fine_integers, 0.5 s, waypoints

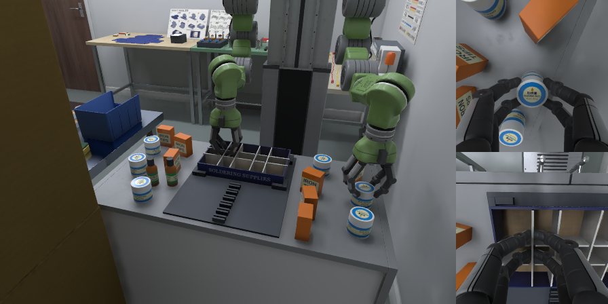R 415 -152 39, 0 0 -100, -4 100 0, 0, tips 19 -5 146, 18 8 146, -18 7 145, -18 -6 145. L 517 254 46, 0 0 -100, -27 96 0, 33, tips 19 25 146, 18 -25 146, -18 -24 146, -18 24 146. Base. Camera 1230 110 522, -83 -26 -50, -30 96 -1
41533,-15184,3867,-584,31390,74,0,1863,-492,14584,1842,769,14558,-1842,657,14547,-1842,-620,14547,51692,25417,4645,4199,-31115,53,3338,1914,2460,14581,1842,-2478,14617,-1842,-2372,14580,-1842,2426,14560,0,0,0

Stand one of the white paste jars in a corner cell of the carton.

41488,-15212,3655,-587,31418,67,329,1839,-883,14635,1842,1112,14617,-1842,996,14604,-1842,-957,14607,51763,25394,4649,4197,-31112,45,1867,1850,567,13827,1842,386,13451,-1842,324,13441,-1842,-286,13422,-6,-13,-2
